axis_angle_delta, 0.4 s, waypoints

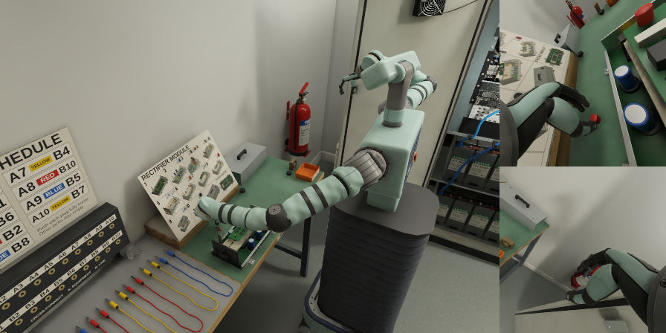R 296 -407 371, 0 0 -100, 98 -18 0, 39, tips 13 14 105, 20 64 106, 5 65 105. L 533 395 38, 0 0 -100, -50 87 0, 27, tips 12 -20 104, 20 -59 105, 6 -59 105. Base. Camera -122 1123 995, 46 -68 -57, -85 -53 -4

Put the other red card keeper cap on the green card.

right position: 0.0 0.0 0.0; thumb: 0.0 0.0 0.0; middle: 0.0 -0.1 0.0
left position: 0.1 0.1 -2.3; rotation: 0.68 -0.63 0.36 0.9; gripper: 2.8; thumb: 0.0 0.1 0.0; index: 0.0 0.0 0.0; middle: 0.0 -0.1 0.0
base: 0.0 0.0 0.0
